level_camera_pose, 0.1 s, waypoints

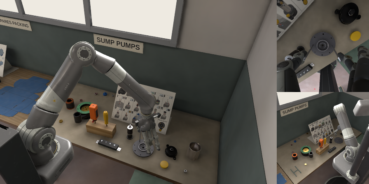R 75 909 785, 1 100 0, 45 0 -89, 99, tips 0 -63 176, 30 113 167, 0 59 178, -30 112 167. Base. Camera 1029, 3 59 81, 100 -4 0
R519727446501600500545500411099t500500500i500500500m500500500r500500500 B500500500

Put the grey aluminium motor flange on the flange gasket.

R519727446500600500545500411085t500528498i500489507m500459493r500492505
